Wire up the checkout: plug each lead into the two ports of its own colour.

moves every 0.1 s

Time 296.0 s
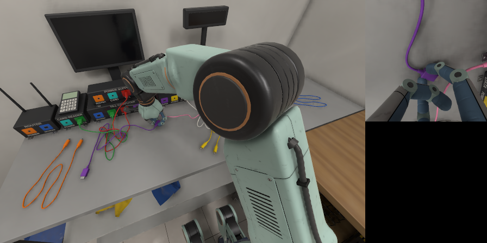C547 R468619359507598517541482589021t500528602i514500645m486500645e518528288 E479547

hold
hold
hold
hold
hold
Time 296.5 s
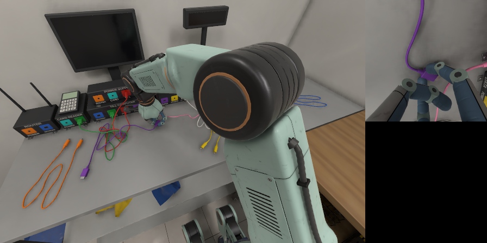C547 R468619359507598516541482590021t500528602i514500645m486500645e518528288 E479547

R500499500
hold
R500499500
hold
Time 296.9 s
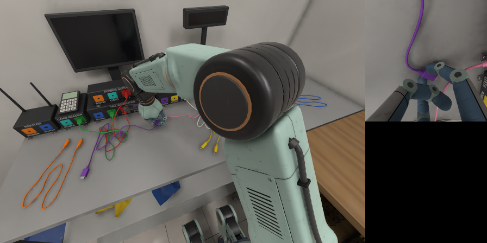C547 R468619359507598516541482590021t500528602i514500645m486500645e518528288 E479547

hold
hold
Ri512507499m488507499
Ri512507498m488507498
Ri512507497m488507497
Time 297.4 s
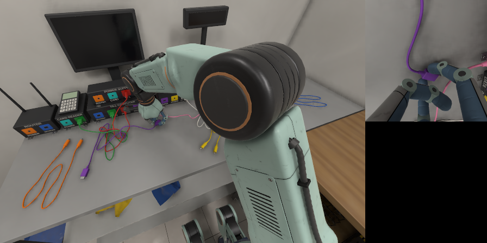C547 R468619359507598516541482590029t500528602i519504644m481504644e518528288 E479547

Ri511507500m489507500
Ri502504502m498504502
Ri498503503m503503503
Ri495501502
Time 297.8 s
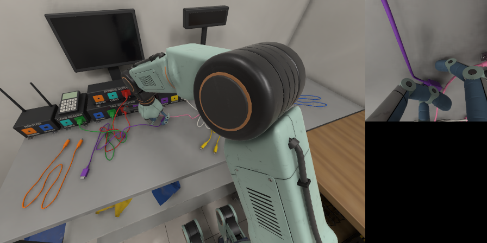C547 R468619359507598516541482590041t500528602i526510645m473510645e518528288 E479547

Rm504501501
Ri498500501m502500501
hold
hold
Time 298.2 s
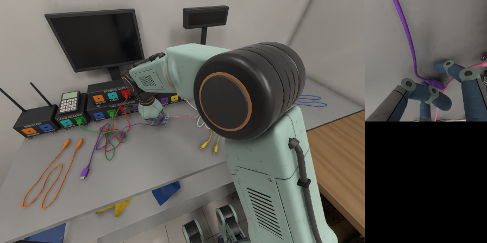C547 R468619359507598516541482590037t500528602i523511646m477511646e518528288 E479547

hold
hold
R500492500
R502483500501501500500
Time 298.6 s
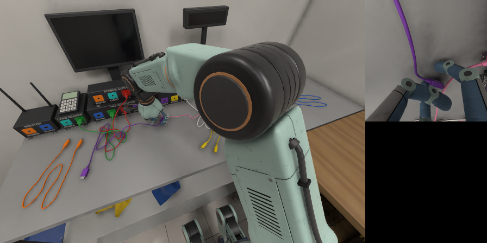C547 R468617359507598516541482590036t500528602i523511647m477511646e518528288 E479547

R511474502505503497500
R519470504509505495500i499501500m501501500
R517481504509505496500
R511496503506503497500i499501500m501501500
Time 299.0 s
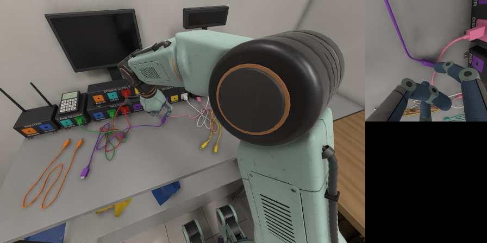C547 R474607361513596525545472585036t500528602i522511647m478511646e522523283 E479547

R505507502i499501500m501501500
R502511500
R501507500
hold
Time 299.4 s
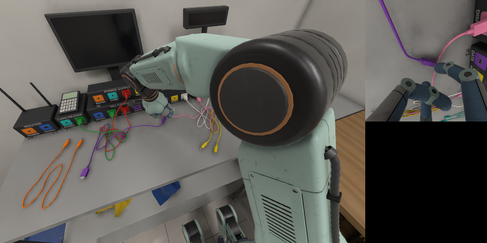C547 R476610361514595527545469584036t500528602i522512647m479512646e522523283 E479547

hold
R499502500
R498505500
R497509500
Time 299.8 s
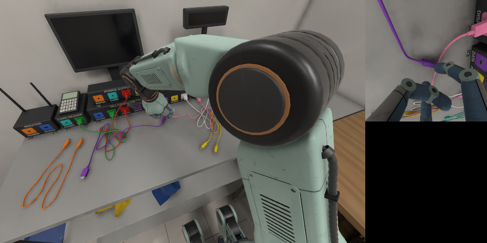C547 R476611361514595527545469584036t500528602i521512647m479512646e522524283 E479547

R496511501
R496511501
R497510500
R499507500
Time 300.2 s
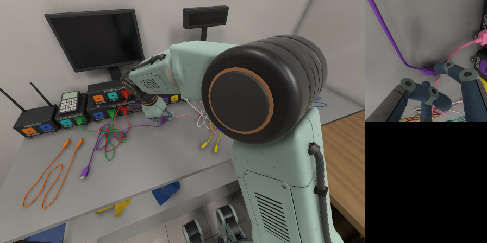C547 R474616361515595527545469584036t500528602i521512647m479512646e520525285 E479547

R500504500
R503502499500501500500
R505501498
R506500498
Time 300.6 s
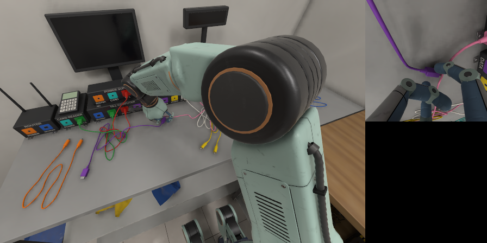C547 R475617361515595527546469583036t500528602i521512647m479512646e520525285 E479547

R507500498
R507500498
R507500498
R507500497
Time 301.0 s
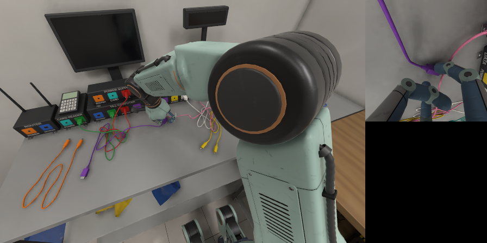C547 R478617360515595527546469583036t500528602i521512647m479512646e522524284 E479547

R506500497
R506500498
R506501498
R506500498
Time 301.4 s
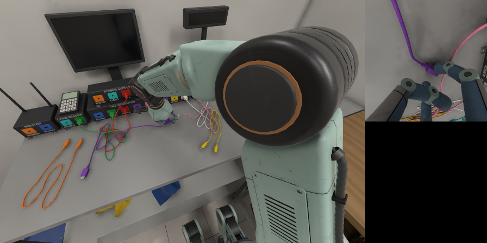C547 R481617359515595527546469583036t500528602i521512647m479512646e524522282 E479547

R505499498
R504496499
R502494499
R499491500
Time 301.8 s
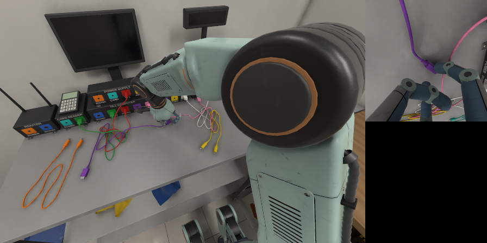C547 R483616358515595527546469583036t500528602i521512647m479512646e525521281 E479547

R496489501
R494490502
R494491503
R495494502
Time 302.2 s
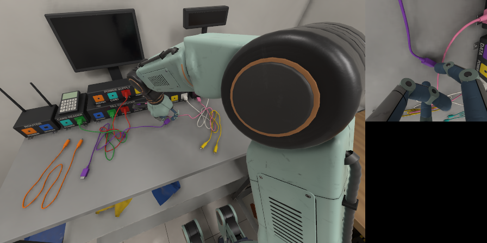C547 R481611359515595527546469583036t500528602i521512647m479512646e525521281 E479547

R497497501
R499499500
hold
hold
Ri493496500m507496500
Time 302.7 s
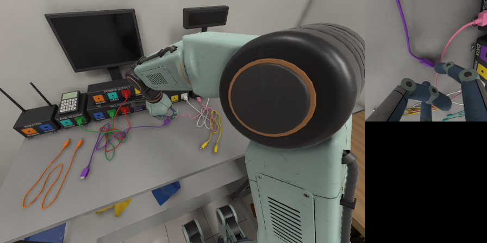C547 R480611359515595527546469583036t500528602i521512647m479512646e525522281 E479547

hold
hold
hold
Ri499500500m501500500
